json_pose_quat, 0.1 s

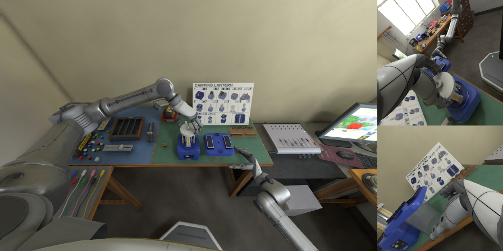R 517 -183 72, 33 92 -21, 94 -34 0, 104, tips 9 -10 133, 25 112 135, 6 112 135, -11 110 132. L 558 73 213, -1 -3 -100, 26 97 -3, 78, tips 11 -3 134, 26 -96 135, 7 -98 135, -11 -47 60. Base. Head 8 46. Camera 134 10 684, 69 10 -72, 14 -99 0
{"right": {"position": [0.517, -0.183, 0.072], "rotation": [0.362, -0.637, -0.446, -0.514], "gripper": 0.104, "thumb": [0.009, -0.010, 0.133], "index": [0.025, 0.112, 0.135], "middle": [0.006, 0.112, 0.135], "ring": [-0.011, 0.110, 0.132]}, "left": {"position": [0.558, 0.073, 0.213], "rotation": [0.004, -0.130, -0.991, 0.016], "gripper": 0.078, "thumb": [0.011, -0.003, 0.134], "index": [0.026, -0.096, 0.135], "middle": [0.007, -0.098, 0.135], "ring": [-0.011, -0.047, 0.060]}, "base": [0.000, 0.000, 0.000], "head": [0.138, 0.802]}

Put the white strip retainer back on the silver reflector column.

{"right": {"position": [0.516, -0.183, 0.072], "index": [0.024, 0.112, 0.135], "ring": [-0.011, 0.113, 0.131]}, "left": {"position": [0.558, 0.073, 0.212], "rotation": [0.004, -0.131, -0.991, 0.016], "gripper": 0.063, "thumb": [0.009, -0.015, 0.134], "index": [0.025, -0.091, 0.136], "middle": [0.007, -0.090, 0.134]}}
